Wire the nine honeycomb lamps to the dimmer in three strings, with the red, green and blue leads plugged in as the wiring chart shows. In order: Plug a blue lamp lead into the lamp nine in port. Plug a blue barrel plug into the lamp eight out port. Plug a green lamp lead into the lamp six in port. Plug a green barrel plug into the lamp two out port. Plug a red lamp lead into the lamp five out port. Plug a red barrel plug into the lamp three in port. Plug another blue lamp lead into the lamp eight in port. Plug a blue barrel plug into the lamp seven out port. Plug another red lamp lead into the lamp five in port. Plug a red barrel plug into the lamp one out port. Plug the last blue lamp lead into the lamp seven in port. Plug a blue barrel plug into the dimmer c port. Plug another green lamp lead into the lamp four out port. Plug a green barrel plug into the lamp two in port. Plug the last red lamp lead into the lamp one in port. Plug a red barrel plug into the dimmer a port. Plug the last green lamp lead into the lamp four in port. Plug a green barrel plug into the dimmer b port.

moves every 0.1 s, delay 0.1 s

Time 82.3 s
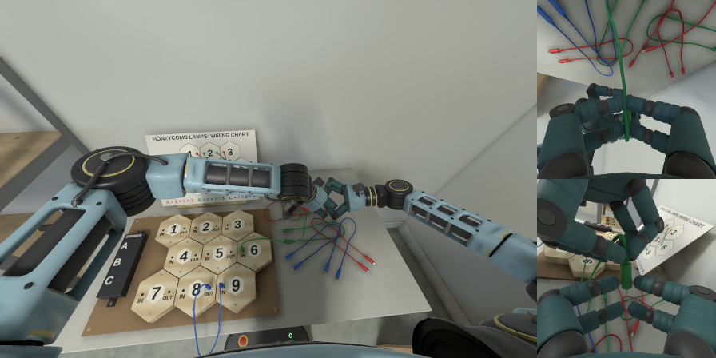C549 R539623334406531513504473596018t519483608i519517608m481511608r481487608e616579259 L537616330548580536443498582000t519505609i519493609m481491609r481508609e436557297 E495548

Rm500504501
hold
hold
hold
R506497498 L489498498498499501500
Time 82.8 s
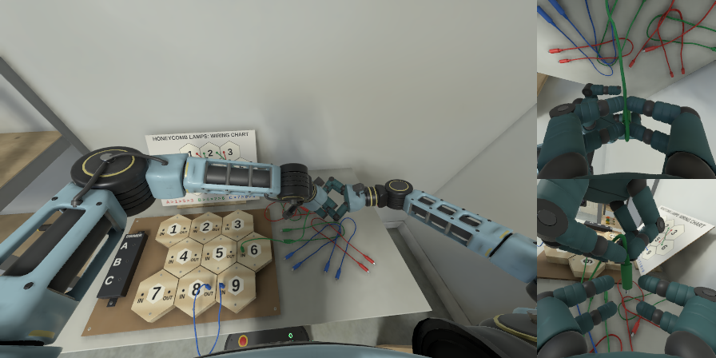C549 R539623334406531513504473596025t519479609i519520609m481520609r481481609e616579259 L537616330548580536443497582000t519505609i519493609m481491609r481508609e436557297 E495548

R514494497 L477496498495497503500e487491500
R527490495 L456495498493496505500
R535489496500500498500 L439496496492495507500
R535502508499499486500 L427497496492495507500
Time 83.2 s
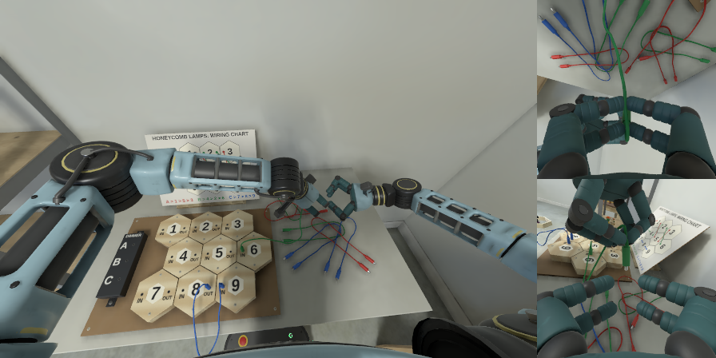C549 R546619333406531513504473596025t519479609i519520609m481520609r481481609e618574257 L525614329543584533440500580000t519505609i519493609m481491609r481508609e427554296 E495548

R530518523498499472500 L421499496492495507500e442491484
R524532533497499462500 L420503497492495506500e443493480
R521538536497499456500 L419506497492495506500e445494475
R517542533497499452500 L420508497493496506500e448496472
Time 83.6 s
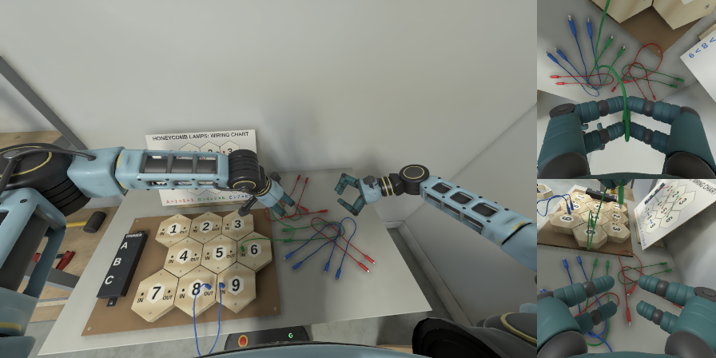C549 R555628340419557510494475597025t519479609i519520609m481520609r481481609e617575261 L502616329536589528436502576000t519505609i519493609m481491609r481508609e412552292 E495548

R515544530497499449500 L421511496493496506500e451499469
R511546525496499446500 L422514496493496507500e456501468
R507546520496499446500 L423519496493495507500e462504468
R503538514497499453500 L424525497493495507500e467506469
